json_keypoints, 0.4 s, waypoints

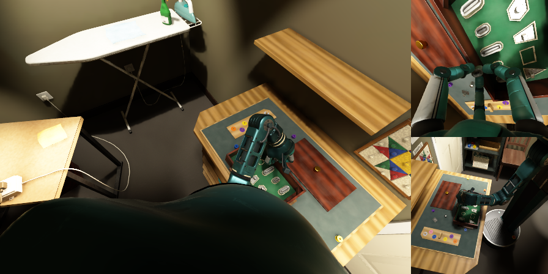R 483 -112 103, 12 -20 -97, 6 98 -20, 18, tips 0 -19 151, 13 8 151, -14 8 150. Base. Camera 92 29 765, 47 22 -86, 43 -90 0
{"arm": {"points": [468.7, -87.5, 219.7, 481.8, -130.3, 106.8, 484.0, -93.5, 99.4], "thumb": [0.0, -19.4, 151.3], "index": [13.4, 7.7, 150.6], "middle": [-14.1, 8.2, 150.4]}, "base": [0.0, 0.0, 0.000]}

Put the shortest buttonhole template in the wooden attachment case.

{"arm": {"points": [474.4, -46.0, 177.8, 481.0, -78.4, 61.9, 482.5, -56.1, 58.0], "thumb": [0.0, -15.2, 149.6], "index": [10.3, 4.7, 148.7], "middle": [-10.2, 3.2, 148.6]}}
